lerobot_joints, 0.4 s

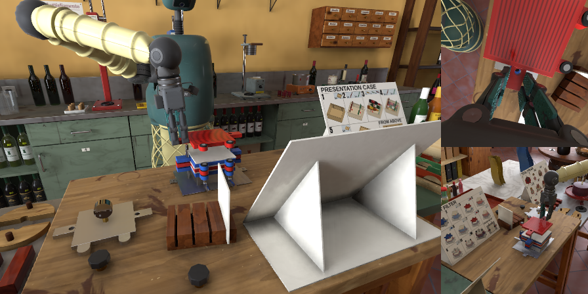R joints 116 33 64 98 114 72 -39, 762 -78 153, -2 9 -100, 99 11 -1, 28. Torso joints 616. Base. Camera 1468 -117 388, -91 22 -36, 23 97 0
{"j1.pos": 115.7, "j2.pos": 32.9, "j3.pos": 63.7, "j4.pos": 98.2, "j5.pos": 113.8, "j6.pos": 72.4, "j7.pos": -39.4, "grip.pos": 25, "t1.pos": 616.0, "forward.pos": 0.0, "left.pos": 0.0, "turn_left.pos": 0.0}

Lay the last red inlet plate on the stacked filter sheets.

{"j1.pos": 115.2, "j2.pos": 33.1, "j3.pos": 63.7, "j4.pos": 98.3, "j5.pos": 113.7, "j6.pos": 71.9, "j7.pos": -40.0, "grip.pos": 1, "t1.pos": 616.0, "forward.pos": -0.1, "left.pos": 0.0, "turn_left.pos": 0.0}
